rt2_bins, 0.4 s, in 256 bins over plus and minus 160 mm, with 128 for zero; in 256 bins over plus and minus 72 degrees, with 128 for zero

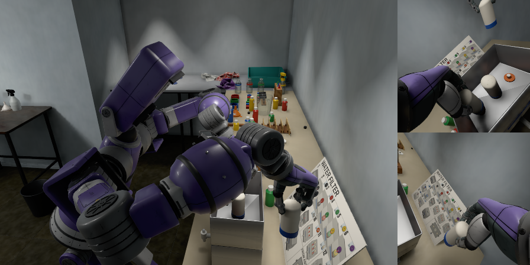R 566 -202 379, 0 0 -100, 87 49 0, 35, tips 15 23 124, 24 72 125, 6 72 125, -10 43 56. L 441 58 276, 0 0 -100, -97 26 0, 34, tips 15 -21 124, 24 -70 125, 7 -71 125, -10 -43 56. Base. Camera 460 -735 818, -17 89 -43, 98 17 -4

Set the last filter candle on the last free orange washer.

0 128 128 128 128 128 128 203 128 128 128 128 128 128 128 128 128 128 128 128 128 129 124 128 128 128 203 128 128 128 128 128 128 128 128 128 128 128 128 128 128 128
